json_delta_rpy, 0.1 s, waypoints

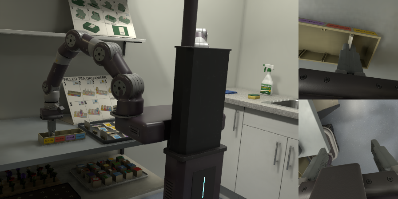R 330 -424 86, 0 0 -100, 0 -100 0, 94. L 449 364 43, -1 0 -100, -1 100 0, 2. Base. Camera -887 774 475, 79 -58 -18, -58 -81 5

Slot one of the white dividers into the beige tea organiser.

{"right": {"position": {"x": 0.0, "y": -0.4, "z": -0.2}, "rotation": {"roll": 0.0, "pitch": -0.1, "yaw": 0.0}}, "left": {"rotation": {"roll": 0.0, "pitch": -0.2, "yaw": 0.0}, "grip": 0.17}, "base": {"forward": 0.0, "left": -0.1, "turn_left": 0.0}}
